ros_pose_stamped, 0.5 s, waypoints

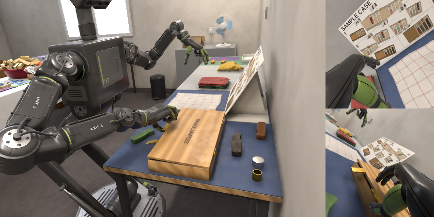R 351 -47 64, 28 53 -80, 41 69 60, 46, tips 16 16 124, 24 77 126, 6 77 125, -10 40 66, -21 39 60. L 350 463 198, 0 0 -100, -100 0 0, 96, tips 15 12 123, 23 -106 124, 6 -106 125, -10 -40 67, -21 -39 60. Base. Camera 634 -781 446, -35 86 -37, 93 35 -9
right_pose: {position: {x: 0.3514, y: -0.0469, z: 0.0637}, orientation: {x: 0.247, y: 0.916, z: 0.307, w: 0.072}}
right_gripper: {position: 0.0463}
right_thumb: {thumb_x: 0.0157, thumb_y: 0.0160, thumb_z: 0.1245}
right_index: {index_x: 0.0240, index_y: 0.0771, index_z: 0.1256}
right_middle: {middle_x: 0.0063, middle_y: 0.0775, middle_z: 0.1252}
right_ring: {ring_x: -0.0101, ring_y: 0.0399, ring_z: 0.0660}
right_little: {little_x: -0.0209, little_y: 0.0388, little_z: 0.0597}
left_pose: {position: {x: 0.3497, y: 0.4631, z: 0.1983}, orientation: {x: 0.707, y: -0.707, z: 0.001, w: 0.001}}
left_gripper: {position: 0.0960}
left_thumb: {thumb_x: 0.0151, thumb_y: 0.0123, thumb_z: 0.1230}
left_index: {index_x: 0.0232, index_y: -0.1055, index_z: 0.1243}
left_middle: {middle_x: 0.0059, middle_y: -0.1062, middle_z: 0.1253}
left_ring: {ring_x: -0.0101, ring_y: -0.0403, ring_z: 0.0667}
left_little: {little_x: -0.0211, little_y: -0.0389, little_z: 0.0597}
base: {forward: 0.0000, left: 0.0000, turn_left: 0.000}

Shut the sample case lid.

right_pose: {position: {x: 0.3529, y: -0.0470, z: 0.0587}, orientation: {x: 0.245, y: 0.915, z: 0.312, w: 0.073}}
right_gripper: {position: 0.0435}
right_thumb: {thumb_x: 0.0123, thumb_y: 0.0189, thumb_z: 0.1235}
right_index: {index_x: 0.0239, index_y: 0.0765, index_z: 0.1256}
right_middle: {middle_x: 0.0063, middle_y: 0.0767, middle_z: 0.1252}
right_ring: {ring_x: -0.0102, ring_y: 0.0399, ring_z: 0.0659}
right_little: {little_x: -0.0212, little_y: 0.0393, little_z: 0.0595}
left_pose: {position: {x: 0.3498, y: 0.4631, z: 0.1983}, orientation: {x: 0.707, y: -0.707, z: 0.000, w: 0.001}}
left_thumb: {thumb_x: 0.0150, thumb_y: 0.0120, thumb_z: 0.1231}
left_index: {index_x: 0.0231, index_y: -0.1056, index_z: 0.1242}
left_ring: {ring_x: -0.0101, ring_y: -0.0404, ring_z: 0.0664}
left_little: {little_x: -0.0208, little_y: -0.0389, little_z: 0.0597}
base: {forward: 0.0000, left: -0.0001, turn_left: 0.000}
